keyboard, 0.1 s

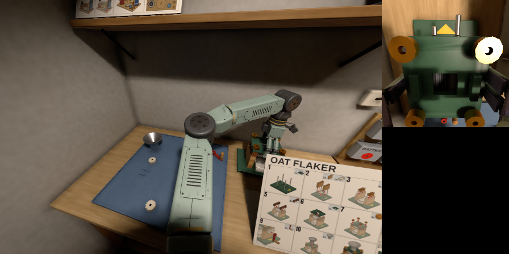R 363 430 459, 0 100 0, -28 0 -96, 115. Base. Camera 551, 0 56 83, 100 0 0

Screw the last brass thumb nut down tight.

> q3 x15
